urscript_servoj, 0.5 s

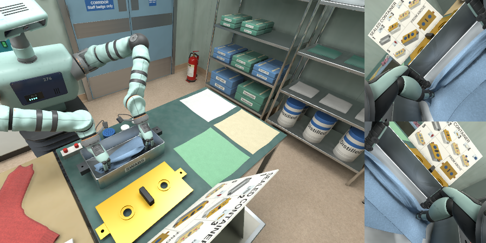R joints 115 23 -101 86 -137 77 -102, 562 76 864, 1 0 -100, 100 1 1, 1, tips 13 29 106, 21 41 105, 3 45 106. L joints -56 146 51 105 71 -40 94, 564 262 864, 2 0 -100, -100 -1 -2, 0, tips 13 -30 106, 20 -42 105, 3 -44 106. Torso joints 171. Base. Camera 1083 -24 1517, -56 52 -65, 64 76 6
servoj([2.0093, 0.3938, -1.7569, 1.5051, -2.3982, 1.3370, -1.7826]) # right
rq_move(253) # right
set_thumb([0.013, 0.029, 0.106]) # right
set_index([0.021, 0.041, 0.105]) # right
set_middle([0.003, 0.045, 0.106]) # right
servoj([-0.9844, 2.5546, 0.8856, 1.8310, 1.2456, -0.7034, 1.6343]) # left
rq_move(253) # left
set_thumb([0.013, -0.030, 0.106]) # left
set_index([0.020, -0.042, 0.105]) # left
set_middle([0.003, -0.044, 0.106]) # left
set_torso([0.171])
set_base([0.000, 0.000, 0.0000])

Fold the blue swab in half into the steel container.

servoj([2.0081, 0.3931, -1.7575, 1.5043, -2.3982, 1.3364, -1.7826]) # right
rq_move(255) # right
set_thumb([0.014, 0.048, 0.100]) # right
set_index([0.016, 0.031, 0.101]) # right
set_middle([0.004, 0.038, 0.103]) # right
servoj([-0.9891, 2.5567, 0.8856, 1.8308, 1.2360, -0.7019, 1.6421]) # left
rq_move(255) # left
set_thumb([0.014, -0.048, 0.100]) # left
set_index([0.017, -0.032, 0.101]) # left
set_middle([0.004, -0.038, 0.103]) # left
set_base([0.000, 0.000, -0.0001])
